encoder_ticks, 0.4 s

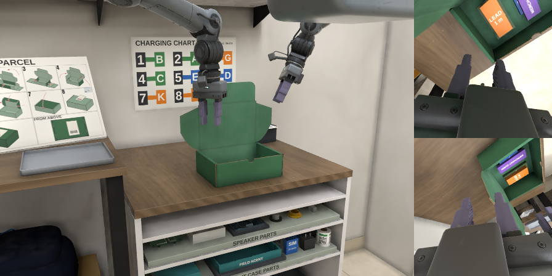R joints 96 55 -124 94 -41 22 -107, 504 -273 232, 4 47 -88, -86 46 20, 35. L joints 82 18 -104 94 -72 -9 112, 442 50 196, 1 -3 -100, -81 -59 1, 35. Torso joints 637. Base. Camera -471 575 414, 84 -47 -25, -49 -87 -1
3143,2674,639,3113,1578,2297,828,35,2980,2252,860,3120,1233,1947,3321,35,637,0,0,2048

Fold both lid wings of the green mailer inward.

3127,2666,637,3112,1602,2285,590,35,3036,2311,850,3127,1235,2011,3065,35,637,0,0,2048
